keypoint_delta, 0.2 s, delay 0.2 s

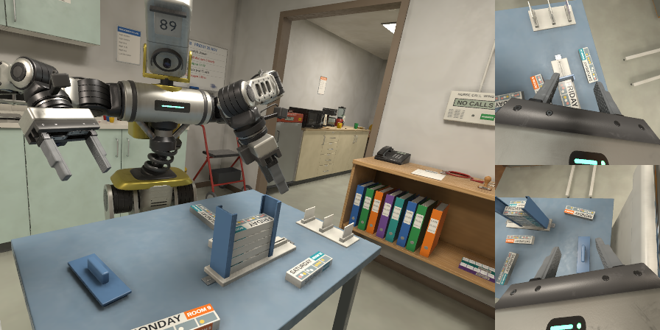R -278 164 487, 62 72 -31, -45 0 -89, 66. L 89 180 605, 53 83 17, 31 0 -95, 66. Base. Camera 1232, 3 24 97, 99 -13 0

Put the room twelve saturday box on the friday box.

R500500500 L528507528456505433540504438 B500500500
